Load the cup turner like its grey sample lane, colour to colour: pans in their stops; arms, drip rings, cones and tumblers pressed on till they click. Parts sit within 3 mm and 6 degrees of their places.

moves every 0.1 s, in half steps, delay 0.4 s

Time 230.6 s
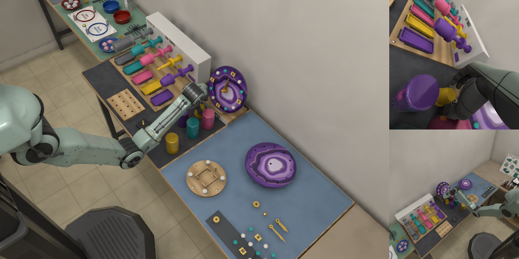C556 R512791481526597501497500600059t519517648i531595650m508596650r487548580e439760398

R500498500
hold
Rt500501500i500498500m500499500
Rt500505500i500495500m500495500
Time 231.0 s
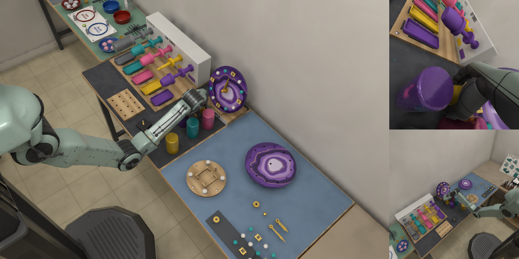C556 R512797481526596501497500600059t519517648i531595650m508596650r487548580e438761397

Rt500508500i500491500m500492500
Rt500511500i500490500m500490500
Rt500510500i500489500m500489500
Rt500501500i500499500m500495500
Rt502516497i499492498m499493498r500500498
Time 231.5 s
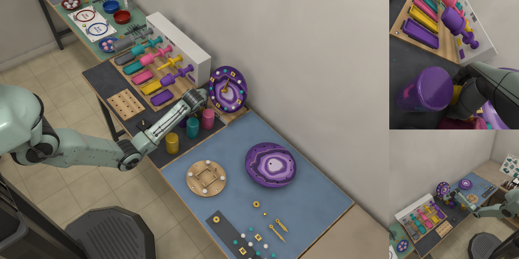C556 R512797481526596501497500600053t519520648i531592650m508593650r487548580e438761397

Rt504537488i498483495m499486494r500500496
R500498500t506551479i497475492m499478490
R500484500t506549480r500500496
R500468503t506550479i496472491m499475490r500500497
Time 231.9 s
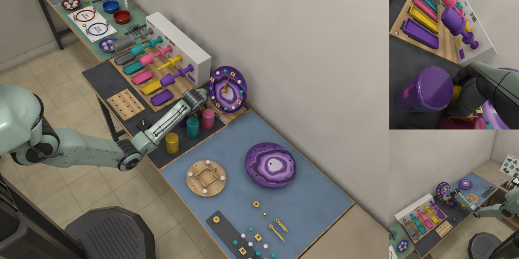C556 R512797481526596501497500600041t519525649i531585650m508585650r487548580e438761397

R492450511500492490500r500500497
R480436520498484479500r500501497
R464428528497478468500
R455426534497472460500t506548479i497473491m499476490r500501497
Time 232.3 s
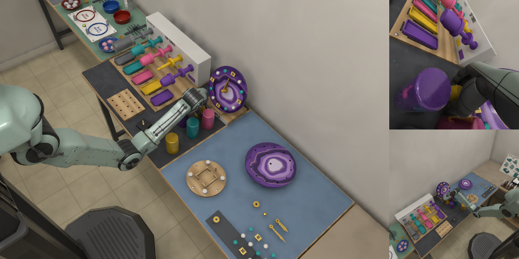C556 R512793482526596501497500600038t519528648i531584650m508585649r487548574e439760398

R447428538497468458500t506547481m499476491r500501497
R444432538497468458500
R440438537498468459500i497474492m500477491r500501498
R436444535500468457500t506546482r500501498
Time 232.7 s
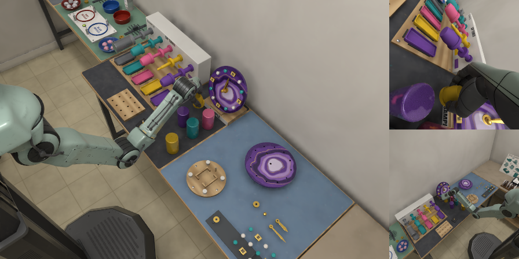C556 R506778488547588506481504598038t519528648i531584650m507585649r487550571e434761401

R432450534500470457500t505545482i497475492m500478491r500501499
R429458535500470457500t505544483
R426470535500470457500t505543484i496476493m500479492
R426482535502470457500
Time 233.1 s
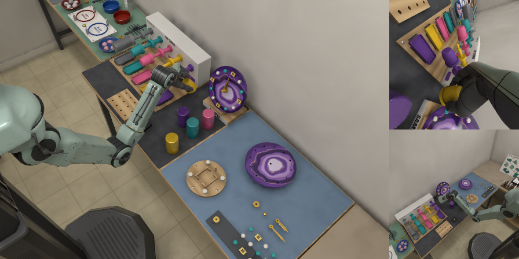C556 R493763496571568519460515590038t519528648i532584650m508585650r487551568e426764403

R426494535502470457500
R423508533502472457500
R423524530504472455500
R424538528505470454500t505542485i497476493m499479492
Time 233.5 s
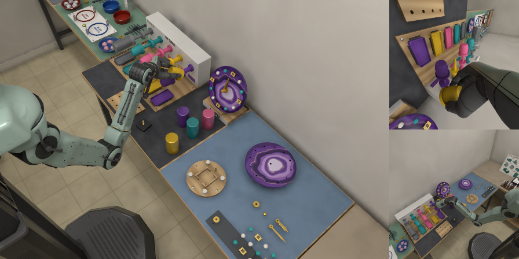C556 R478755505583542537448531580038t519528648i531584650m508585650r487551568e415768401

R426554522506472455500
R428566516505472456500
R440572510506474459500
R455572506505478466500t505541485i497477493
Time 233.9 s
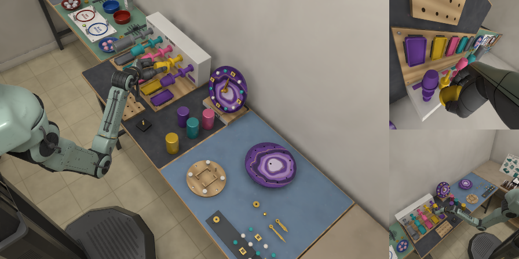C556 R461758513582512556446548569038t519527648i531584650m508585650r487551568e405773391

R478558509505486476500
R502540514504492485500t505542484
R517522518t505543484i497476493
R524508518498498499500
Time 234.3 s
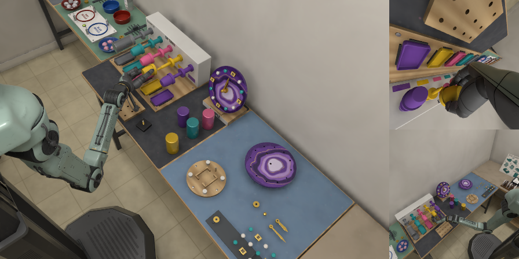C556 R447771517570486570451562561038t519527648i531584650m508585650r487551568e399776378

R516500512t506544483m499478491
hold
hold
Rt505543484m499479492
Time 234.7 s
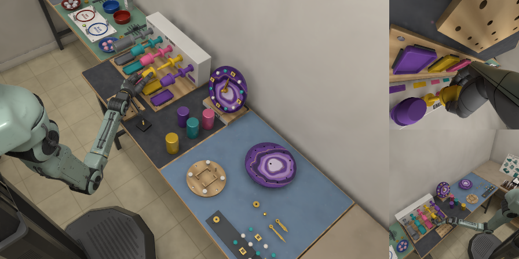C556 R449777520566480572453564561038t519527648i532584650m508585650r487551568e400776380

hold
hold
R506498505499498502500
R513496510496498505500
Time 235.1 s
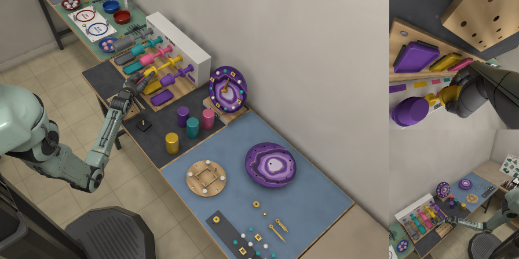C556 R450777521566480573453565560038t519527648i532584650m509585650r487551568e400776381

R518498513
R521500516t506542485i496477493
R524500518
R528498523
R526498522
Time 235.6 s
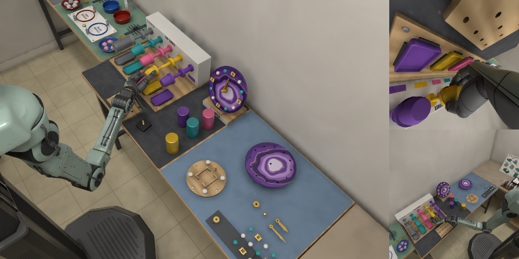C556 R452777523566483573451564559038t519527648i532584650m509585650r487551568e402775383

R522498517t505543484i496476493
R521498518t505544483m499478492
R525496524t506546481i497474492m499477491
R525496524t506549479i497473491m499476490
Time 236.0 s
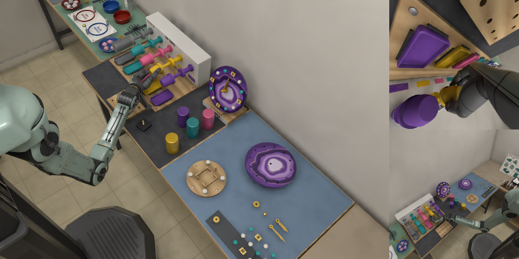C556 R457777527566483574451564559038t519527648i531584650m508585650r487551568e404774388

R526496522t507550479
hold
R524494521500500500500
hold
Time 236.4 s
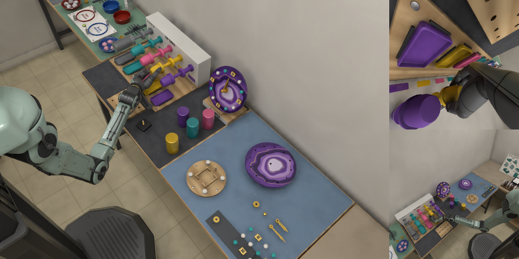C556 R457777527565483574451564559038t518527648i531583650m508584649r487551568e404773389

R523496520
R516496512
R505496504
R500498500
R498498496
hold
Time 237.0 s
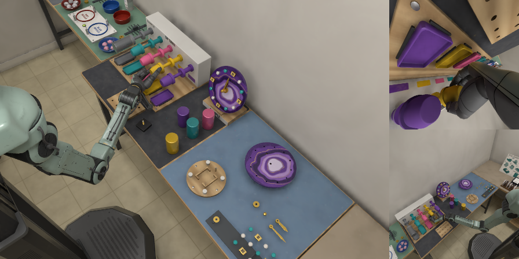C556 R457777527566483574451564559038t518527648i531583650m508584649r487551568e404773389

hold
R500498497t505539487i497479494m500481493
Rt501514497i499493498m500493498
Rt500499500i500501500m499500500
Rm500501500
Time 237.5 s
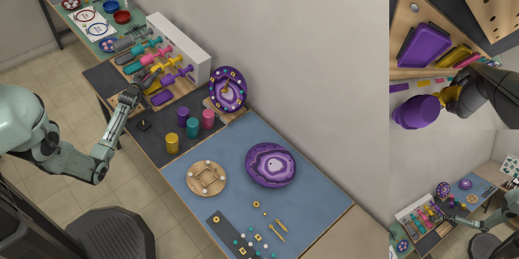C556 R457777527566483573451564559038t518527648i531584650m508584649r487551568e404774388

hold
Rt500500499i499500500m500500499
Rt500498500i500502500m500502500
Rt500493500i500506500m500506500r500499503
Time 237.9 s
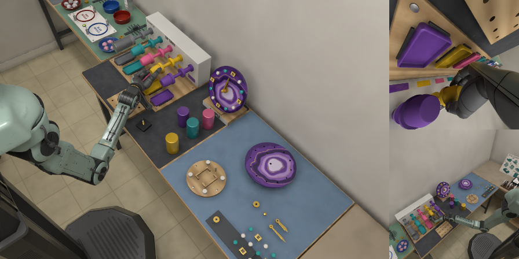C556 R457777527566483573451564559041t519526648i531586650m507586650r487551568e404774388

Rt500491501i500510500m500511500r500498507
Rt501491501i500511500m500511500r500497508
Rt501492501i500508500m500509500r500498507
Rt501495500m500503500r500499505
Rt500498500
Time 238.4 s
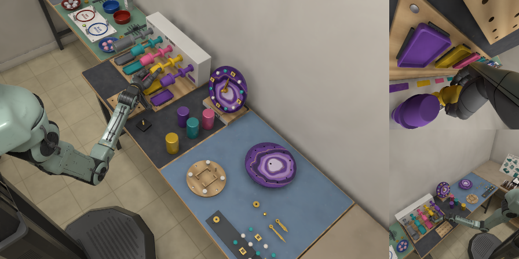C556 R457776526566483574451564559055t519519648i531593650m508593650r487550571e404774388

Rr500500502
R498500499
R487502490
R474500478502500501500
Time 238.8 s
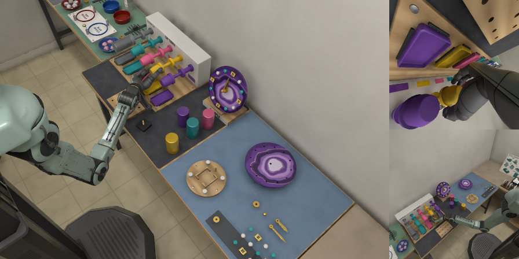C556 R457777526566483574451564559070t519512649i531600650m508601650r487548579e404774388

R459496464
R451490456500502503500
R460472453497504510500
R482452454494506518500
R511436458491510528500
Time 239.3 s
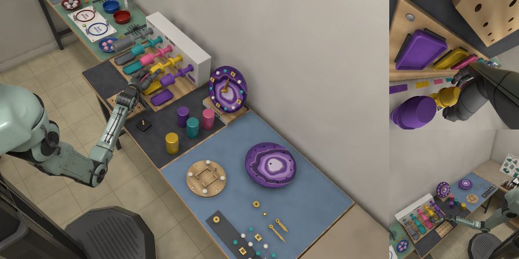C556 R453777523566483573450564559069t519512649i531600650m508601650r487548579e401775382

R534430461488514536500
R558432463486518542500
R575440466484520545500
R592450467482522547500
